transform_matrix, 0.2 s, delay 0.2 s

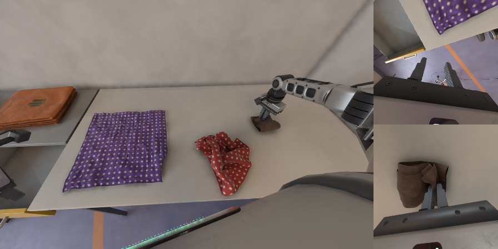R 431 -547 826, -4 -4 -100, 98 19 -4, 8. L 318 386 983, 0 30 -96, -77 -61 -18, 45. Base. Head -17 52. Camera 112 -22 1342, 59 -18 -78, -30 -96 0
right matrix: -0.193 0.980 -0.036 0.431 0.981 0.192 -0.036 -0.547 -0.028 -0.042 -0.999 0.826; gripper: 0.008
left matrix: 0.633 -0.774 -0.004 0.318 -0.738 -0.606 0.296 0.386 -0.232 -0.184 -0.955 0.983; gripper: 0.045
base: 0.000 0.000 0.000
head: -0.301 0.900

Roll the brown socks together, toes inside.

right matrix: -0.137 0.990 -0.032 0.408 0.988 0.134 -0.075 -0.582 -0.070 -0.042 -0.997 0.825
left matrix: 0.633 -0.774 -0.005 0.318 -0.738 -0.606 0.297 0.385 -0.232 -0.184 -0.955 0.983
